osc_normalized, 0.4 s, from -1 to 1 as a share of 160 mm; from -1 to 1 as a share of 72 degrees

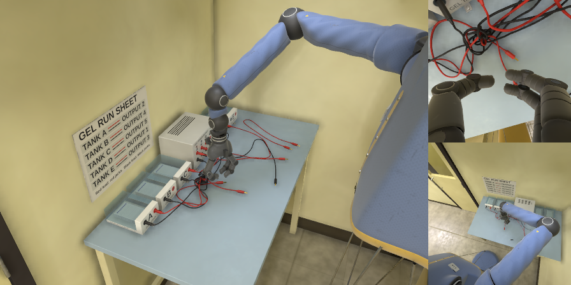R 710 -149 82, -2 2 -100, -39 -92 -1, 18, tips 0 -21 159, 15 19 160, -15 19 160. Base. Camera 136 843 1016, 43 -71 -55, -86 -51 -2

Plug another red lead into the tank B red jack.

[-0.266, -0.109, -0.113, 0.000, -0.018, 0.419, 0.76, 0.000, 0.000, 0.000, 0.000, 0.000, 0.000, 0.000, 0.000, 0.000, 0.000, 0.000, 0.000]
